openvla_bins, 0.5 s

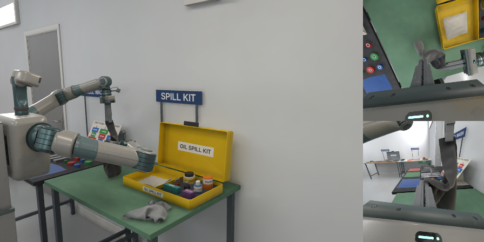R -477 144 1899, -72 -2 70, 69 7 72, 2. L -477 -2 2000, 9 99 12, 66 3 -75, 2. Base. Camera 697, -1 -99 -16

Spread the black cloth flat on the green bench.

143 110 130 111 140 88 1 123 123 144 121 125 118 0 128 128 128
